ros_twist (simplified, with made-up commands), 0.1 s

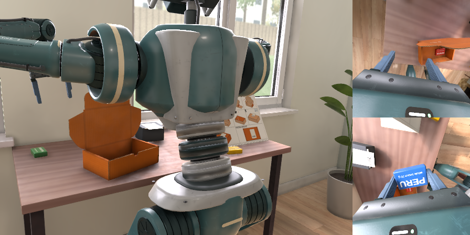R 386 -227 257, 1 -3 -100, -93 -36 0, 75. L 377 285 278, 16 -15 -98, 1 -99 15, 82. Base. Camera -586 423 410, 83 -52 -20, -53 -85 4

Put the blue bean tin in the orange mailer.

right_twist: {linear: {x: 0.033, y: 0.161, z: -0.104}, angular: {x: -0.06, y: -0.05, z: 1.04}}
right_gripper: {position: 0.066}
left_twist: {linear: {x: 0.207, y: 0.039, z: -0.144}, angular: {x: 0.09, y: -0.06, z: 0.10}}
left_gripper: {position: 0.076}
cmd_vel: {linear: {x: 0.000, y: 0.000}, angular: {z: 0.00}}
